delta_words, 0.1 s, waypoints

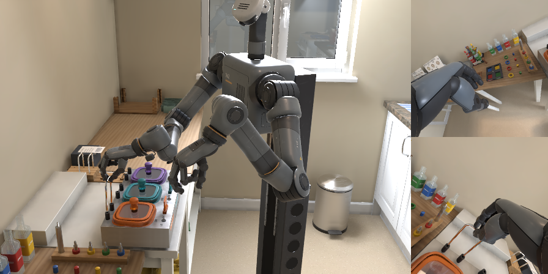R -328 673 1338, -38 92 -3, -92 -38 -4, 2, tips 17 37 123, 24 57 124, 6 55 124, -14 43 56. L -38 527 1006, 0 100 1, 93 0 36, 36, tips 17 -20 124, 26 -73 124, 6 -73 124, -13 -40 67. Base. Camera 1767, 0 36 93, 100 -1 0

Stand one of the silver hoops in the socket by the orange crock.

R down 6 ccw 1 close 2t500507498i500497499m500496498r500500500 L right 0 open 1t500500500i500500500m500499500r500500500 B500500500
